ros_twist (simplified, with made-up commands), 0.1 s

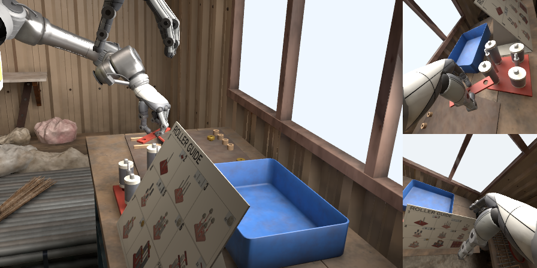R 596 -372 470, 0 0 -100, 100 -7 0, 104, tips 9 -10 133, 25 112 135, 7 113 135, -11 113 131. L 570 84 148, 0 0 -100, -87 49 0, 8, tips 17 -34 123, 19 -68 124, 7 -49 68, -11 -47 60. Base. Camera 715 -1088 569, 0 94 -33, 100 1 4

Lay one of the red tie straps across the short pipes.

right_twist: {linear: {x: 0.000, y: 0.000, z: 0.000}, angular: {x: 0.00, y: 0.00, z: 0.00}}
right_gripper: {position: 0.104}
right_thumb: {thumb_x: 0.000, thumb_y: 0.000, thumb_z: 0.000}
right_index: {index_x: 0.000, index_y: 0.000, index_z: 0.000}
right_middle: {middle_x: 0.000, middle_y: 0.000, middle_z: 0.000}
right_ring: {ring_x: 0.000, ring_y: 0.000, ring_z: 0.000}
left_twist: {linear: {x: -0.057, y: -0.125, z: 0.036}, angular: {x: -0.01, y: 0.00, z: 0.66}}
left_gripper: {position: 0.000}
left_thumb: {thumb_x: 0.000, thumb_y: 0.000, thumb_z: 0.000}
left_index: {index_x: 0.000, index_y: 0.000, index_z: 0.000}
left_middle: {middle_x: 0.000, middle_y: 0.000, middle_z: 0.000}
left_ring: {ring_x: 0.000, ring_y: 0.000, ring_z: 0.000}
cmd_vel: {linear: {x: 0.000, y: 0.000}, angular: {z: 0.00}}
